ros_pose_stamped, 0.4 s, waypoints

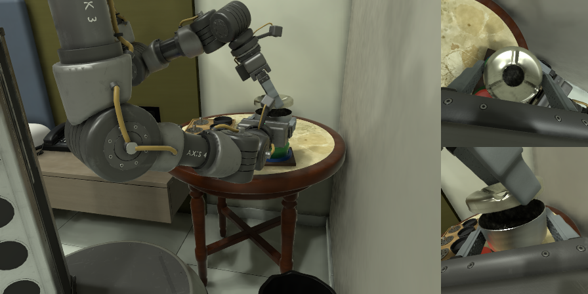R 495 -12 268, 72 69 -1, 69 -72 -1, 91. L 496 -9 328, 46 -19 -87, -37 -93 0, 98. Base. Camera 56 -697 532, 36 85 -38, 91 -40 -4
right_pose: {position: {x: 0.4949, y: -0.0121, z: 0.2676}, orientation: {x: -0.661, y: -0.261, z: -0.652, w: 0.264}}
right_gripper: {position: 0.0910}
left_pose: {position: {x: 0.4956, y: -0.0093, z: 0.3277}, orientation: {x: 0.948, y: -0.184, z: 0.253, w: 0.049}}
left_gripper: {position: 0.0978}
base: {forward: 0.0000, left: 0.0000, turn_left: 0.000}

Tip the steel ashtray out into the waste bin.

right_pose: {position: {x: 0.4758, y: -0.0802, z: 0.2576}, orientation: {x: -0.711, y: -0.223, z: -0.610, w: 0.269}}
right_gripper: {position: 0.0810}
left_pose: {position: {x: 0.5351, y: 0.0061, z: 0.3277}, orientation: {x: 0.948, y: -0.186, z: 0.254, w: 0.050}}
left_gripper: {position: 0.0882}
base: {forward: 0.0000, left: 0.0000, turn_left: 0.001}
